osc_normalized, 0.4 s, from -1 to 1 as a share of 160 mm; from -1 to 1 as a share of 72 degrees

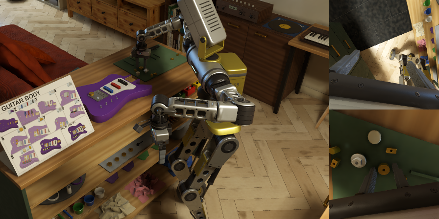R 262 -566 28, 0 0 -100, 89 -46 0, 37. L 379 432 236, 0 0 -100, 0 -100 0, 110. Base. Camera 633 1447 1189, -21 -78 -59, -97 23 4

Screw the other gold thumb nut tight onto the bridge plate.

[0.002, -0.001, -0.012, 0.000, 0.000, 0.000, 1.00, 0.000, 0.000, 0.000, 0.000, 0.000, 0.000, -1.00, 0.000, 0.000, 0.000]
